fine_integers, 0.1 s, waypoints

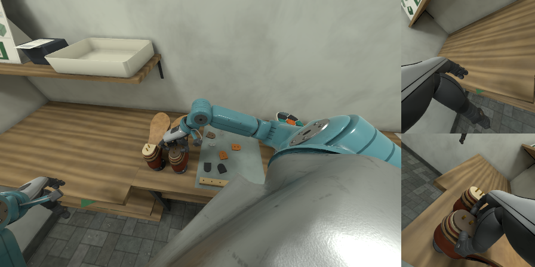R 406 -183 157, -8 7 -99, 77 64 -1, 27, tips 16 19 107, 16 76 107, 6 45 63. L 482 184 187, 0 0 -100, -100 0 0, 96, tips 15 12 123, 21 -106 124, 4 -106 125. Base. Head -42 49. Camera 109 -52 629, 48 -44 -76, -67 -74 0
40607,-18265,15704,-12921,-27550,-487,2702,1585,1858,10662,1632,7604,10721,614,4517,6250,48224,18354,18662,-22215,22213,0,9600,1513,1197,12310,2122,-10566,12424,411,-10619,12530,0,0,0,-7393,8593

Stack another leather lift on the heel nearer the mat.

40613,-18269,15709,-12726,-27622,-456,3257,1571,1274,11233,1527,8182,11270,615,4468,6445,48190,18345,18590,-22214,22214,-1,9600,1513,1197,12310,2122,-10566,12424,411,-10619,12530,7,11,3,-7367,8588
